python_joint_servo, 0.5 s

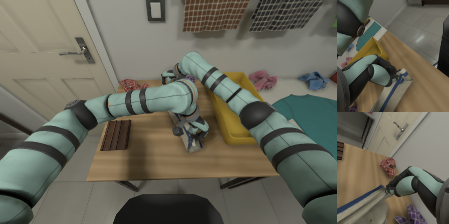R joints 75 23 -42 61 88 -72 16, 639 13 131, -5 14 -99, 68 73 7, 0, tips 13 33 105, 18 42 105, 4 42 106. L joints 77 22 -59 105 103 -94 35, 359 -92 133, -7 19 -98, -3 98 19, 0, tips 14 -36 102, 18 -48 105, 4 -47 104. Torso joints 226. Base. Head 0 43. Camera 152 0 543, 62 0 -78, 0 -100 0
right.servo_j([1.305, 0.399, -0.733, 1.072, 1.537, -1.256, 0.283])
right.gripper.move(0.000)
right.move_thumb(0.013, 0.033, 0.105)
right.move_index(0.018, 0.042, 0.105)
right.move_middle(0.004, 0.042, 0.106)
left.servo_j([1.352, 0.378, -1.037, 1.834, 1.800, -1.646, 0.604])
left.gripper.move(0.000)
left.move_thumb(0.014, -0.036, 0.102)
left.move_index(0.018, -0.048, 0.105)
left.move_middle(0.004, -0.047, 0.104)
torso.move(0.226)
base.move(0.000, 0.000, 0.000)
head.move(-0.001, 0.750)

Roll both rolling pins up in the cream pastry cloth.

right.servo_j([1.245, 0.432, -0.655, 0.972, 1.635, -1.225, 0.084])
right.move_thumb(0.018, 0.070, 0.084)
right.move_index(0.014, 0.018, 0.092)
right.move_middle(0.004, 0.028, 0.098)
left.servo_j([1.409, 0.179, -1.072, 1.526, 1.804, -1.668, 0.527])
left.move_thumb(0.017, -0.062, 0.087)
left.move_index(0.016, -0.028, 0.094)
left.move_middle(0.004, -0.038, 0.100)
